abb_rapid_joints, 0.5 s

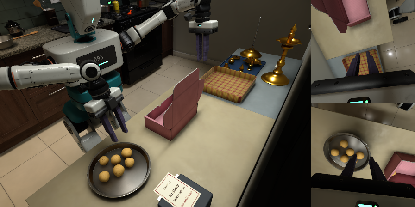R joints 125 42 -112 115 -80 74 -118, 461 -158 94, 27 4 -96, -13 99 0, 44. L joints 139 56 -118 85 -66 98 -70, 479 364 217, 14 -6 -99, -98 10 -15, 23. Torso joints 268. Camera 923 -416 613, -56 56 -60, 73 68 -5
T_ROB_R: MoveAbsJ [124.7,41.7,-111.8,114.6,-79.7,74.2,-118.4], vmax, fine, tool0;
T_ROB_R: g_MoveTo 44.2;
T_ROB_L: MoveAbsJ [139.3,56.3,-117.8,85.2,-65.6,97.8,-70.1], vmax, fine, tool0;
T_ROB_L: g_MoveTo 23.0;
Set_torso [268.3];

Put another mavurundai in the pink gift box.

T_ROB_R: MoveAbsJ [125.6,58.4,-116.5,120.8,-84.0,75.2,-129.6], vmax, fine, tool0;
T_ROB_L: MoveAbsJ [139.4,56.3,-117.8,85.2,-65.7,97.8,-70.1], vmax, fine, tool0;
